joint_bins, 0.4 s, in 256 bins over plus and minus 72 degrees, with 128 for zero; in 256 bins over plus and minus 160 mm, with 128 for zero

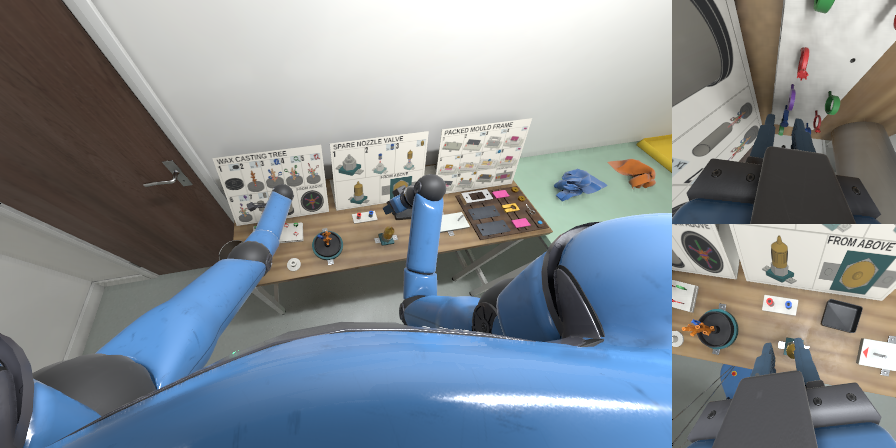R joints 16 6 118 15 -104 -30, 510 -282 218, 39 15 -91, 35 -94 0, 30. L joints -13 38 37 -30 -81 -75, 623 203 52, 4 50 -86, -100 8 0, 26. Torso joints 815. Base. Camera 97 -11 875, 50 -9 -86, -17 -99 0

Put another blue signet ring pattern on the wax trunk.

128 128 128 128 128 128 80 128 132 115 127 135 132 72 128 128 128 128
